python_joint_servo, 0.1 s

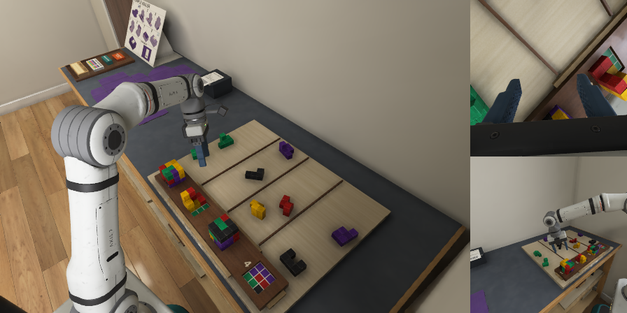R joints -20 21 91 -11 84 75, 519 122 103, -20 -27 -94, -76 -57 32, 65. Torso joints 289. Camera 89 -397 725, 54 49 -69, 62 -78 -6
arm.servo_j([-0.347, 0.365, 1.596, -0.190, 1.467, 1.302])
arm.gripper.move(0.065)
torso.move(0.289)

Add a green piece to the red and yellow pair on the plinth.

arm.servo_j([-0.381, 0.574, 1.297, -0.273, 1.617, 1.701])
